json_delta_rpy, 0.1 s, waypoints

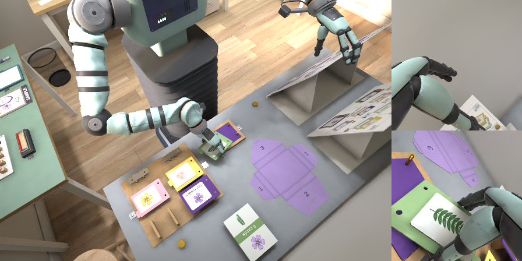R 406 -91 29, 5 -3 -100, 96 27 4, 81, tips 13 -11 103, 18 88 104, 3 85 105. L 525 210 390, 43 -6 -90, -89 14 -43, 81, tips 13 10 103, 18 -89 104, 3 -89 105. Base. Camera 714 -304 819, -45 22 -86, 57 82 -9

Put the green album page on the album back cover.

{"right": {"position": {"x": 6.8, "y": -4.6, "z": -3.0}, "rotation": {"roll": 2.0, "pitch": 0.3, "yaw": 6.5}, "grip": 0.87, "thumb": {"thumb_x": 0.0, "thumb_y": 2.8, "thumb_z": 0.9}, "index": {"index_x": -0.1, "index_y": -1.4, "index_z": 0.5}, "middle": {"middle_x": 0.1, "middle_y": -0.6, "middle_z": -0.2}}, "left": {"position": {"x": -0.1, "y": -0.2, "z": 0.1}, "rotation": {"roll": -0.1, "pitch": 0.1, "yaw": 0.1}}, "base": {"forward": 0.6, "left": 0.9, "turn_left": 0.0}}
